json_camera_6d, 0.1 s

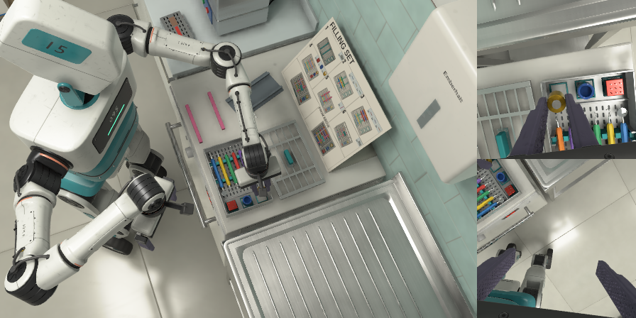R -199 160 1251, -3 35 93, -36 87 -34, 128. L 73 97 1568, 11 41 91, -94 35 -4, 28. Base. Camera 1576, 3 -35 -93
{"right": {"position": [-0.199, 0.160, 1.251], "rotation": [0.932, 0.348, -0.101, -0.361, 0.868, -0.342], "gripper": 0.128}, "left": {"position": [0.073, 0.097, 1.568], "rotation": [0.332, 0.845, -0.419, -0.936, 0.349, -0.038], "gripper": 0.028}, "base": [0.000, 0.000, 0.000]}

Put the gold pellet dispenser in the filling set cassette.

{"right": {"position": [-0.199, 0.159, 1.251], "rotation": [0.932, 0.348, -0.100, -0.361, 0.868, -0.341], "gripper": 0.128}, "left": {"position": [0.077, 0.103, 1.575], "rotation": [0.331, 0.841, -0.428, -0.936, 0.350, -0.035], "gripper": 0.000}, "base": [0.000, 0.000, 0.000]}
